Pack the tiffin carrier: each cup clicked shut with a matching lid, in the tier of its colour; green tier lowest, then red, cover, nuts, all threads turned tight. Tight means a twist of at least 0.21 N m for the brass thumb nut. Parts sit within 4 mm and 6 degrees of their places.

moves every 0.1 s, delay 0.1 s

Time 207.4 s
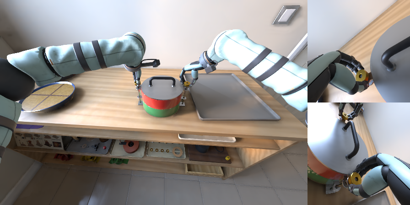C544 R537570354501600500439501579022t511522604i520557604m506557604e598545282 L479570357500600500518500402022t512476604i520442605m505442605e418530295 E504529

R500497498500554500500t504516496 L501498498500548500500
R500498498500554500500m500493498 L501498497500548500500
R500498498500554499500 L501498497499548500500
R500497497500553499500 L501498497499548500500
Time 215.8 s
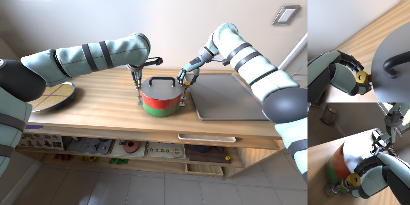C544 R537570354499600500401499488031t512517604i520562606m505561605e579546291 L479571358501600500551499414032t513483605i520438605m506438606e424531297 E504529

R500498497500497499500 L500497498500456501500
L501497498500464501500
L501498498500476500500
L500498498501489500500
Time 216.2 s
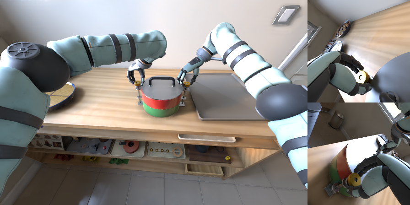C544 R536570354500600500402500482031t512517604i520562606m505561605e573544292 L479570358500600500591500458032t513483605i520438605m506438606e443523297 E504529

R499498497
hold
hold
R500499498500504500500t500505500i500494500m500494500 L499499498500504500500t500494500i500505500m500506499
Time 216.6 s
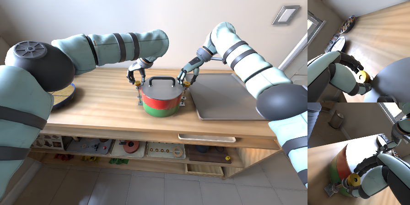C544 R537570354500600500402500482031t512517604i520562606m505561605e574544292 L479570358500600501593500463032t513483605i520438605m506438606e447523297 E504529

R500499498500510500500 L499499497499510500500
R500498498500521500500 L499499497499521500500i500505500
R499498497500532500500t501503499m500499499 L499498497500532499500t500496499i500500499m499501500
R500498497500542500500t502510498i499495499m500496498 L500498497500540499500t500489497i499503499m499504498
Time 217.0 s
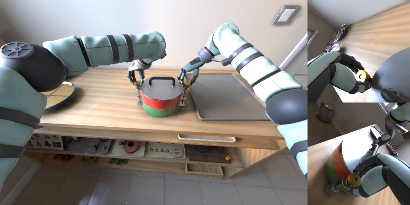C544 R537570354500600500400500506024t511520604i520557606m505557606e580547290 L479570357500600500582500442025t514480605i520443605m506442605e441523297 E504529

R500498498501549500500t503517495i498492497m500493497 L500498498500544500500t500482494i499507498m499508497
R499498498501552500500t504517495i498491497m500492497 L499498498500546500500i499508498m500509496
R499498497500552501500t504518495i499490497m499491497 L499498498500547499500t499483495i499509498m500510497
R499498497500552501500 L499498498500547499500t499484495
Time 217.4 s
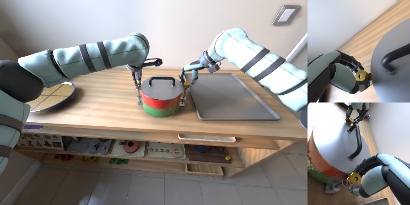C544 R537570354501600500430501571021t511522604i520556605m506556605e596547283 L479570357499600500528500404022t514476604i520443605m505442605e423531297 E504529

R499497497501553500500 L499498498500547499500t499487496i499507498m500509497
R499497498501553500500 L499498498500547499500t500484495i499507498m500510496
R498498498500552500500 L499498498500547500500t500486496i499506499m500509497
R499498498500552500500t504515496m500492497 L499498498500546500500t500484495i499507498
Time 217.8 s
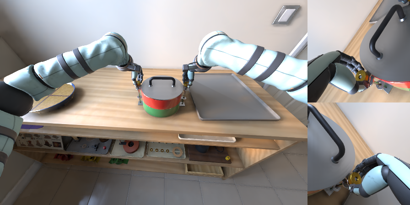C544 R537570353500600499501501600021t511523604i521556605m505556605e596538282 L479570357500600500459500409021t513477604i520443605m505442605e410541294 E504529

R499498498501553499500t504514496i498491497 L499498498500545500500t500483494i499508498m500510496
R499498498500553499500t504513497i498491498m500493498 L500498498500539500500t500483495
R499497498500552499500 L500498499500531500500
R499497497500544499500 L500498499500518500500
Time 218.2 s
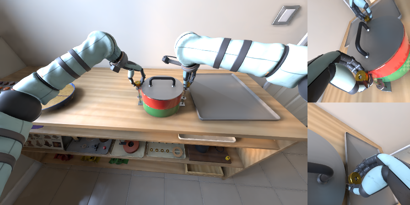C544 R537570353499600499571501570021t512522604i520557605m505556605e581527287 L479570357500600500414500449021t513477604i519444605m505443605e410548295 E504529

R499497497501534499500
R499497498501519499500t503511497i499492498m500494498 Lt499488497i500504499m500507498
Rt502509498m500495498
R500497498500501500500t502508498i499493498m500496498
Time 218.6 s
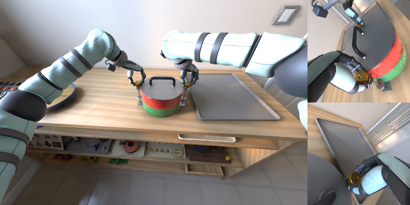C544 R537570353500600500593500536021t513523604i520557606m505556605e566522289 L479570357500600500409500458022t513478604i520444605m505443605e413549296 E504529

Rt502507498
Rm500496499
Rt502509498i499492498m500495499
Rt502514496i498490497m500493497 L501497498
Rt502515496i498489497m500492497
hold
Lt499486496i499505499
Rt502514496 Lt499485495m500508497
Lt500483495i499506499m500509497
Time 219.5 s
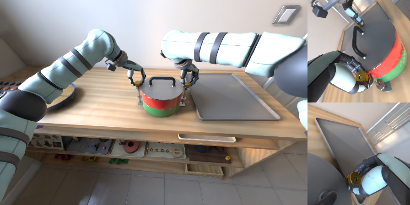C544 R537570353500600500593500535021t512523604i520557605m505556605e566522288 L479570357500600500409500458022t513478605i520444605m505443605e413549296 E504529

R499498498500498500500t501507499i499495499m500496499 L500497498501498500500t500491498i500503499m500504499
R499498498500495500500t501500500i500499500m500499500 L500497499501494500500t500501500i501500500m500500501
R500498498500486500500t500499500i500501500m500501500 L500497499500485500500i500499500m500499500
R500498498500473500500t500498500i500501500m500501500 L500498499500474500500t500501500i500498500m500498499
